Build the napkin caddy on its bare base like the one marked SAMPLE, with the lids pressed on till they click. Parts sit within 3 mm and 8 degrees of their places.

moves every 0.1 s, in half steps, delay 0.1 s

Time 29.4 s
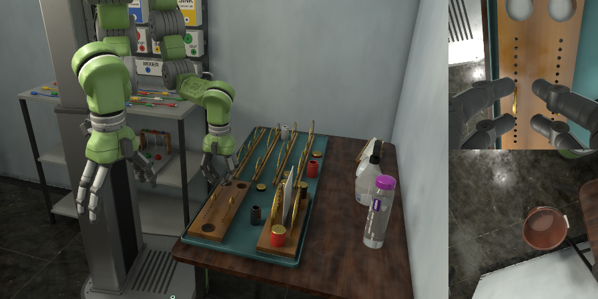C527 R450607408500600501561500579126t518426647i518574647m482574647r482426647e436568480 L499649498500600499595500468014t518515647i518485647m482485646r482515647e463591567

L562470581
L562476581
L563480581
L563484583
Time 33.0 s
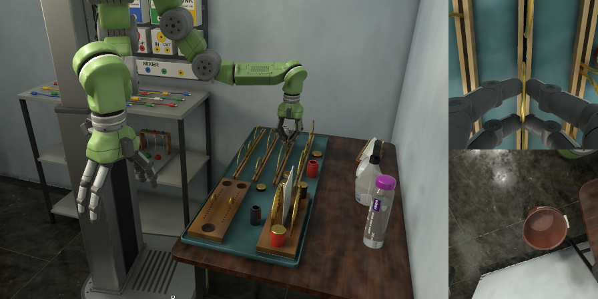C527 R450607408500600500561500579126t518426647i518574647m482574647r482426647e436568480 L561655578500600500595500468000t518508646i518492647m482492646r482508646e485588589

L452428457
L441438445
L436450435e465512485
L435458431e467510484
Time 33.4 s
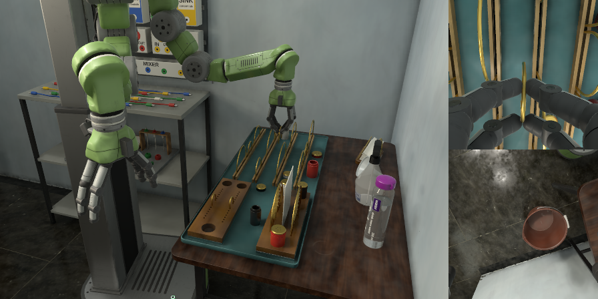C527 R450607408500600500561500579126t518426647i518574647m482574647r482426647e436568480 L550640567501600500595499468000t518508646i518492647m482492646r482508646e477590587

L434466426e469506485
L435472424e472500483
L435480422e478500483
L437482419e484500483
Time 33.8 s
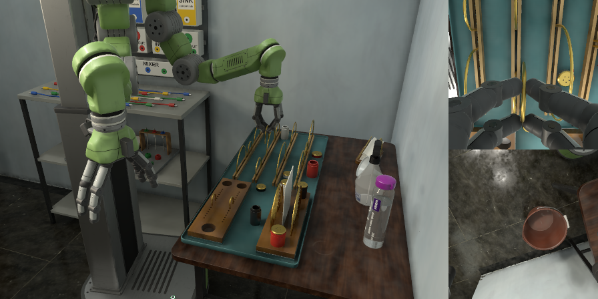C527 R450607408500600500561500579126t518426647i518574647m482574647r482426647e436568480 L536633551501600500595500468000t518508646i518492647m482492646r482508646e470591584

L439488417e487500480
L442492414e492498477
L445496413e495498474
L446500413e499496468
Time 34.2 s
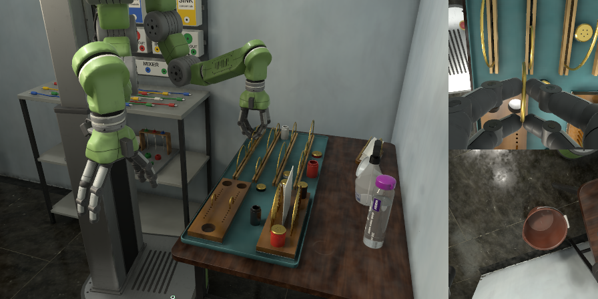C527 R450607408500600500561500579126t518426647i518574647m482574647r482426647e436568480 L523631532500600501595500468000t518508646i518492647m482492646r482508646e467591579

Re500498500 L451504412e501498463
L453510411
L456516410
L458522410
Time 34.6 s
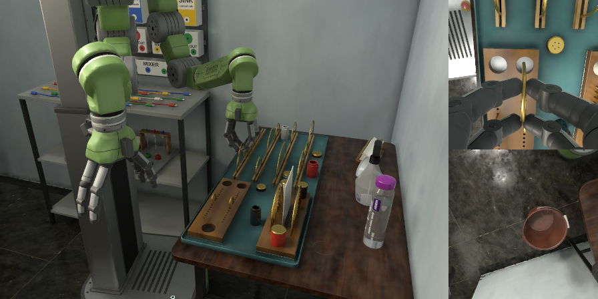C527 R450607408500600500561500579126t518426647i518574647m482574647r482426647e436568480 L513633512500600501595500468000t518508646i518492647m482492646r482508646e467590571

L464532412
L466542417
L472558431
L480570446
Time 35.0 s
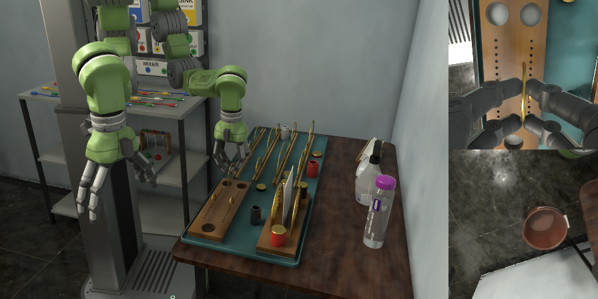C527 R450607408500600500561500579126t518426647i518574647m482574647r482426647e436568480 L505641492500600501595501468000t518508646i518492647m482492646r482508646e468588560

L490564470
L497550491
L499530502
hold
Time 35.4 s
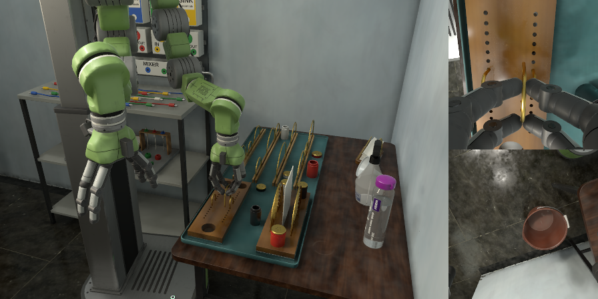C527 R450607408500600500561500579126t518426647i518574647m482574647r482426647e436568480 L503654486500600501595501468000t518508646i518492647m482492646r482508646e468586555

hold
hold
L509498498
L518498495
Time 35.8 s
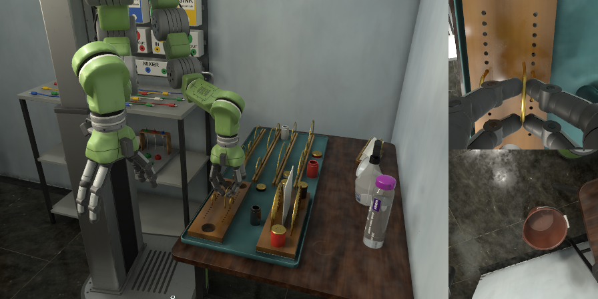C527 R450607408500600500561500579126t518426647i518574647m482574647r482426647e436568480 L504654487500600500595500468000t518508646i518492647m482492646r482508646e468586555

L514498496
L504500499
hold
hold
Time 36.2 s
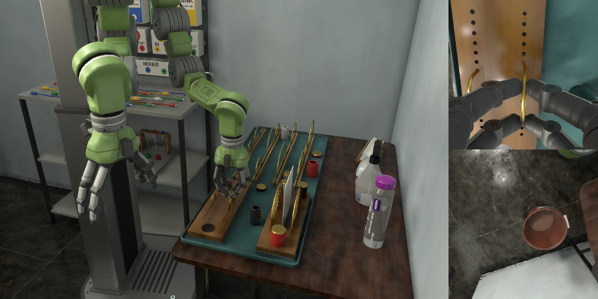C527 R450608408500600501561500579126t518426647i518574647m482574647r482426647e436568480 L506655485500600500595500468000t518508646i518492647m482492646r482508646e470585553

L498500501
hold
L499502502
L499504502
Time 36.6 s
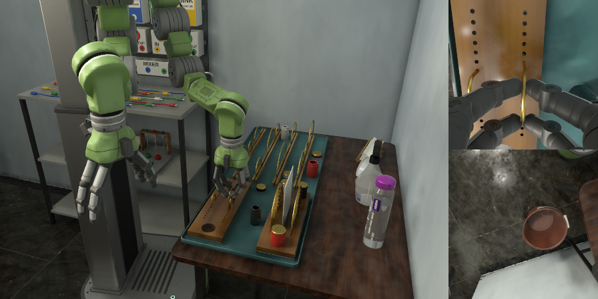C527 R450607408500600500561500579126t518426647i518574647m482574647r482426647e436568480 L506655485500600500595500468000t518508646i518492647m482492646r482508646e470585553

L499504502
L498502501
hold
hold
hold
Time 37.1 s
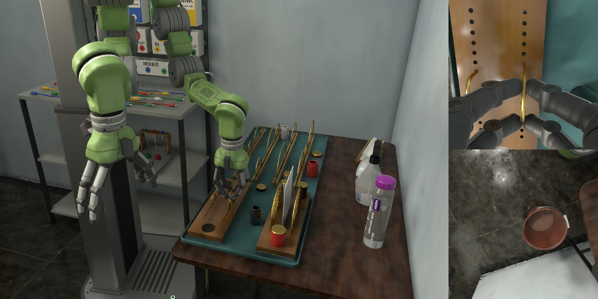C527 R450607408500600500561500579126t518426647i518574647m482574647r482426647e436568480 L506656485500600500595500468000t518508646i518492647m482492646r482508646e470585553

L499506502
L499512502
L499514504
L499514504
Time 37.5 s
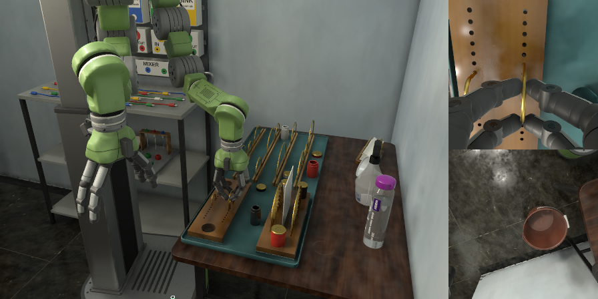C527 R450607408500600500561500579126t518426647i518574647m482574647r482426647e436568480 L506657485500600500595500468000t518508646i518492647m482492646r482508646e470584553

hold
L498502501
hold
hold
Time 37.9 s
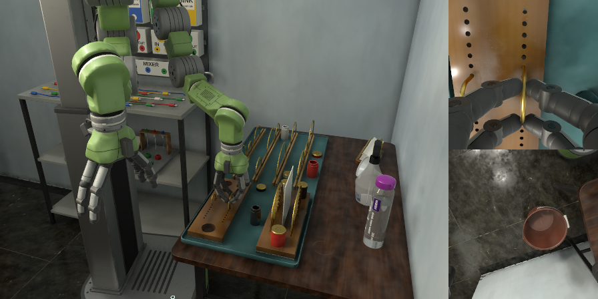C527 R450607408500600500561500579126t518426647i518574647m482574647r482426647e436568480 L506660485500600500595500468000t518508646i518492647m482492646r482508646e470584553

Lt500497499i500505498m500503499r500496498
Lt500499500i500502500m500501500r500499500
Lt500501500i500499500m500499500r500501500
Lt500501500i500499500m500499500r500501500
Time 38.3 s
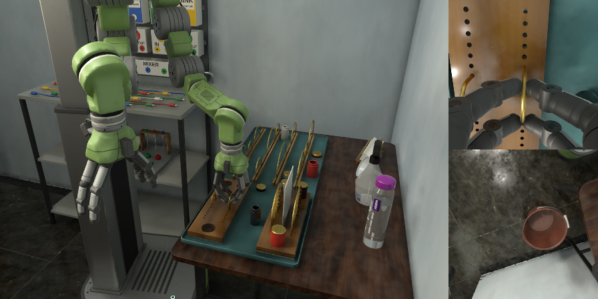C527 R450607408500600500561500579126t518426647i518574647m482574647r482426647e436568480 L506660485500600500595500468001t518509647i518492647m482491646r482508647e470584553

Lt500502500i500498500m500498500r500502500
Lt500503500i500497500m500497500r500503500
L499498502t500505500i500494500m500495500r500505500
Lm500496500r500505500
hold
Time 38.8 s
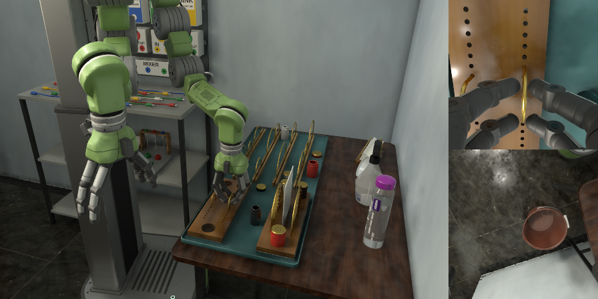C527 R450607408500600500561500579126t518426647i518574647m482574647r482426647e436568480 L506660485500600500595500468008t518512647i518488647m482488646r482511647e470584553

hold
L499494502
L499478502
L500460506
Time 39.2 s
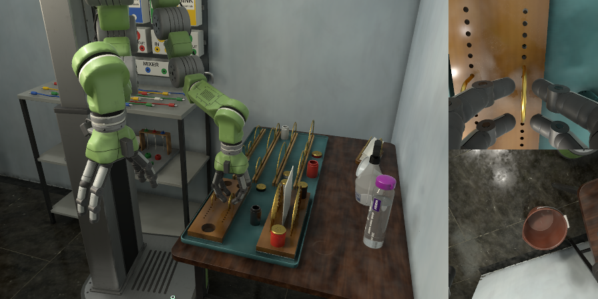C527 R450607408500600500561500579126t518426647i518574647m482574647r482426647e436568480 L506659485500600500595500468014t518515647i518485647m482486646r482515647e470584553

L504456528
L509460553
L514466579
L519472599
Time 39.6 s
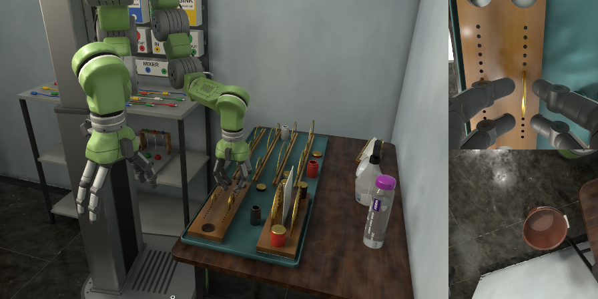C527 R450608408500600501561500579126t518426647i518574647m482574647r482426647e436568480 L507651491500600500595500468014t518515647i518485647m482486646r482515647e469587558

L520480608
L520484608
L521488611
L522492609
